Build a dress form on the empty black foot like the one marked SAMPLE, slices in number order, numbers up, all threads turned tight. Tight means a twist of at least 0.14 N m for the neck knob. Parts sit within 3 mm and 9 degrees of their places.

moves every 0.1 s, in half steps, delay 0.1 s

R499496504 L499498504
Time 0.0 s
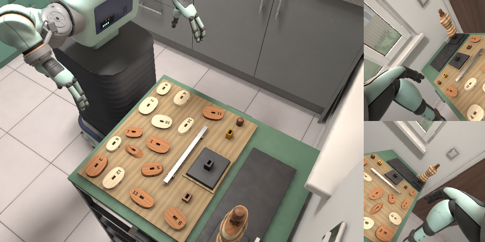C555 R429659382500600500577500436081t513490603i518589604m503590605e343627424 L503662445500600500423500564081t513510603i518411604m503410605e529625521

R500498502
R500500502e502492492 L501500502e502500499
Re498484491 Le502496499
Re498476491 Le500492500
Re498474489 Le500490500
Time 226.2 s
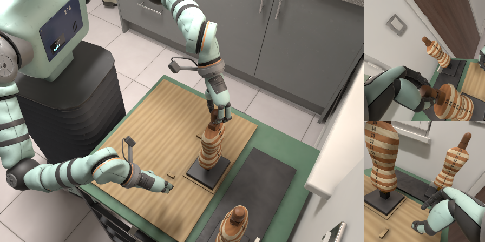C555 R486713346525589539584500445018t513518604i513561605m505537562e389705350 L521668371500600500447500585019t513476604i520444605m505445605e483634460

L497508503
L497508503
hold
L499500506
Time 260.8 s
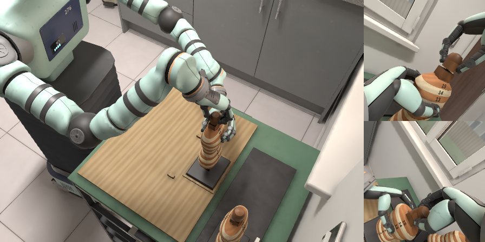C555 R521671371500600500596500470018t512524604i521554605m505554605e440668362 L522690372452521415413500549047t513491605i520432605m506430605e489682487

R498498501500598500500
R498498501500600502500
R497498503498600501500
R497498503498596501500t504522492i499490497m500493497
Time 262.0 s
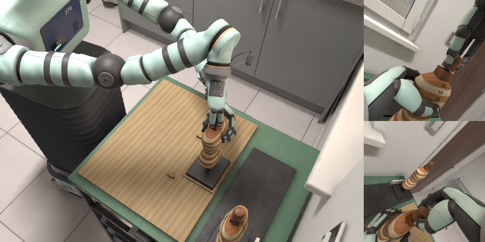C555 R522670371500600499484499401018t512523604i520554605m504553605e453649393 L522690372452521415413500549047t513490604i520431605m506430606e489682486

R493498503502474500500t500499500i500501500m500501500
R494498501501448502500t500499500m500501500
R494498501501424502500t500499500i501502500m500502500
R494500501500408502500t500498500i500503500m500502500e468554410
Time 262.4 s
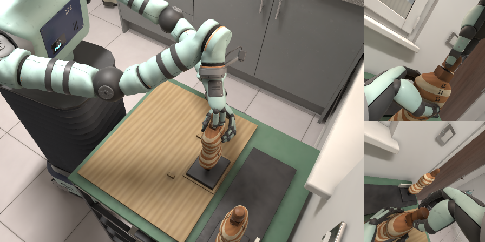C555 R522670371501600500511500401022t512521604i520555605m504555605e452657390 L522690372452521415413500549047t513490604i520431605m506430606e489682487

R494502501500400502500t500495500i500506500m500506500
R494502501501396502500
R494500501503396503500t501497500m501504500
R496498499501398502500t501499500m501502500
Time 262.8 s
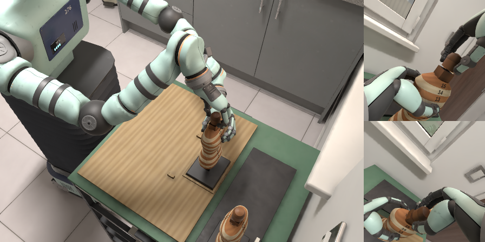C555 R521671371500600499576499435031t512517604i520561605m504560605e444667370 L522690372452521415413500549047t513490604i520432605m506430606e489682487

R498498500502398500500
R498496500502398500500
R498496500502398500500
R498496500504398501500
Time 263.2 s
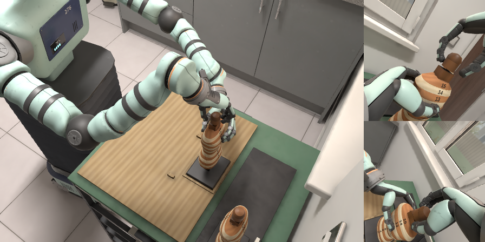C555 R521671371500600499600500507032t512516604i520561605m505562605e438668360 L522690372452521415413500549047t513490604i520432605m506430606e489682487

R498496500502400500500
R500496500502402500500
R500496502502418500500
R497496503500440498500
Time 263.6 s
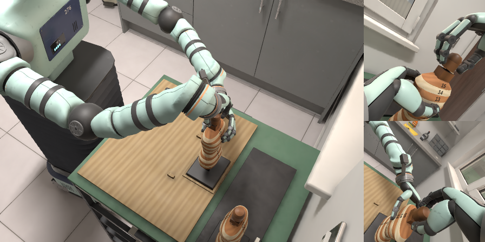C555 R521671371499600500568500573033t512516604i520561605m505562605e442660362 L522690372452521415413500549047t513490604i520432605m506430606e489682487

R495496503500466498500
hold
hold
hold
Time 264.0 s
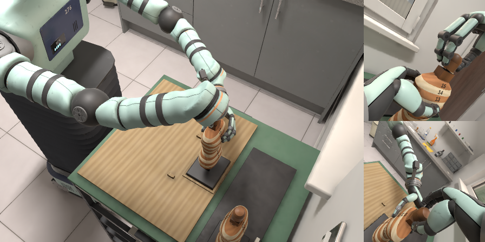C555 R521671371500600501551499586033t512516604i520561605m505562605e445651366 L522690372452521415413500549047t513490604i520432605m506430606e489682486

R498498500t500506500i500495500m500495500
R500498500m500490500
R498496500500502500500i500495500m500495500
R496496501t500505500i500494500m500495500
R496498501498502500500t500504500m500499500
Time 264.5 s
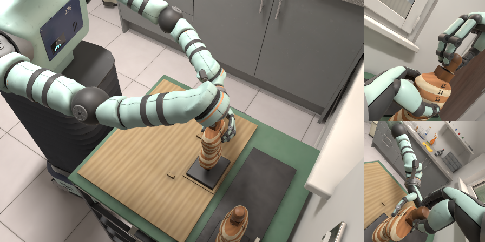C555 R522671371500600501551499586022t513521605i520557605m505555605e445650366 L522690372452521415413500549047t513490604i520432605m506430606e489682487

R496498501498502500500t501506499i499497499m500496499
R496498501500502500500t502518494i498492497m500491496 Lt497482497i499510499m500512497
Rt503525490i498488495m499487494
R498498501500502500500t502523491i498488496m499489495
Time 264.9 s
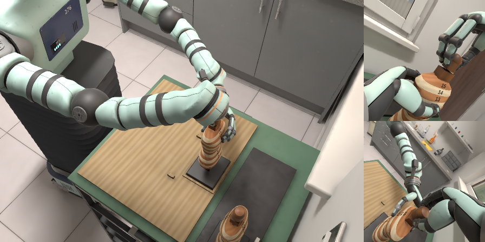C555 R521671371500600500553500585019t513523605i520555605m505554605e445651366 L522690372452521415413500549047t513490604i520432605m506430606e489682486

Rt502524491i498486496m499487495
R495496503t502525490m500486494
Rt503525490i498485495
Rt503525490i498486495m500487494
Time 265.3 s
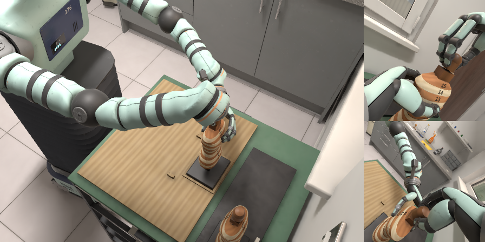C555 R522671371500600500553500585017t513524604i521555605m505553605e445651366 L522690372452521415413500549047t513491604i520432605m506430605e489682486

R496498501500504500500t502522492i497488496m500488495
R496496501500524500500t502521492m499489495
R496496501500548500500t502520493i497490497m499490496
R496498501500574500500t502519494e476562478
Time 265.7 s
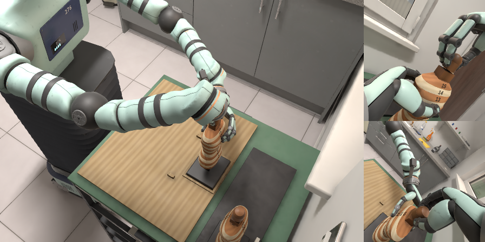C555 R521671371500600500560500580018t513524604i520555605m506553605e444654364 L522690372452521415413500549047t513491604i520432605m506430605e489682486

R496498501500592500500
R498498501500598500500t502518494m500491496
R499498504502598500500
R500498502502598500500
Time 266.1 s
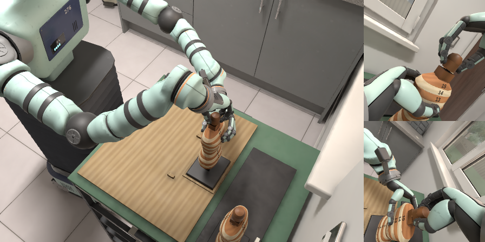C555 R521671371500600499596500527018t513524604i520555605m505553605e438666359 L522690372452521415413500549047t513491604i520432605m506430605e489682486

R500498502500598500500e515502522
R498498501500598500500t502520493m500491496
R499498504500600500500
R500498502500600500500
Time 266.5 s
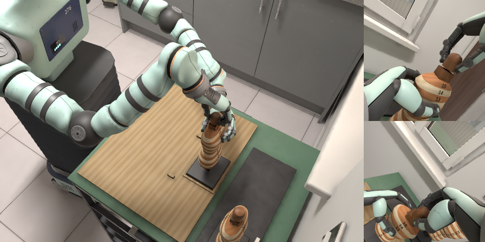C555 R521671371500600500588500453018t512523604i520554605m505553605e441667363 L522690372452521415413500549047t513491604i520432605m506430605e489682486

R498498501500600500500
R498498501498600501500 Lt498482497
R497498503498596501500
R497498505498580501500t503522493
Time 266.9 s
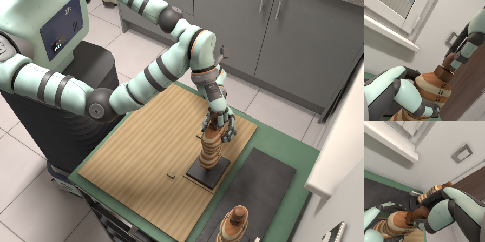C555 R522671370501600501531500405018t511523604i520554605m505553605e449662380 L522690372452521415413500549047t513490604i520432605m506430605e489682486

R495498505500560502500
R491498502500534500500
hold
R494498501t506521493
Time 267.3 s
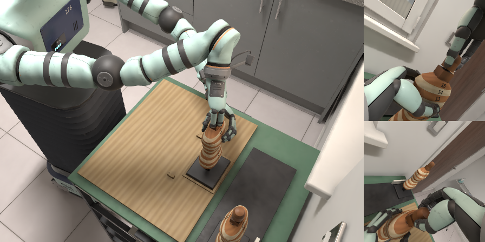C555 R522671371500600500484500401018t510523604i520553605m505553605e453649392 L522690372452521415413500549047t513490604i520431605m506430605e489682486

R494498501500500500500
hold
Rt504516496i499493498m500493498
Rt501505499i500498499m500498499
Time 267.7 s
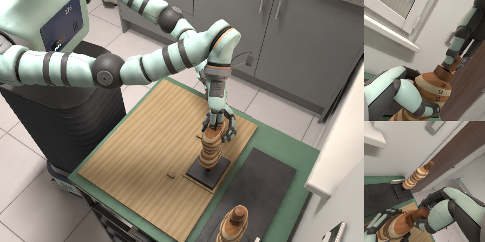C555 R522671371500600500484500401018t511523604i520554605m505553605e453648392 L522690372452521415413500549047t513490604i520431605m506430605e489682486

R493498503500494500500t499500500i500501500m500501500
R493498503500474500500t500499500
R494498501502450500500t500498500i500502500m500502500
R494498499502426500500t500498500i500503500m500502500
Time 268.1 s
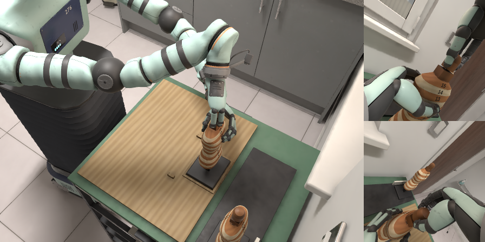C555 R522671371500600499492499400021t510521605i520555605m504555605e453653391 L522690372452521415413500549047t513490604i520432605m506430605e489682487

R494498499500408500500t500495499i500506500m500506499e467550406
R494500501500400502500t501496499i500506500m500506500
R494500501501398502500i500504500m501505500
R496498501502398500500t502499500
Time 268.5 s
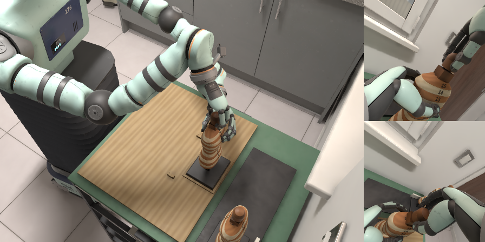C555 R522671371500600499554499416030t511517604i520560605m504560605e446664373 L522690372452521415413500549047t513491604i520432605m506430605e489682486

R496496501502398500500t501501500
R498496500502398500500t501501501
R498496500502398500500
R498496500502400500500
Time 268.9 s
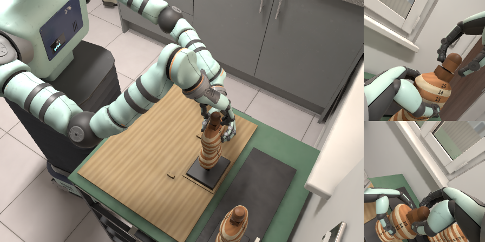C555 R521671371500600499598500479032t512517604i520561605m505562605e439667360 L522690372452521415413500549047t513491604i520432605m506430605e489682486

R498496500504400499500 Lt498483498i499509499m499510498
R500496500504400499500
R500496500502404500500
R498496501500418500500 Lt498482498
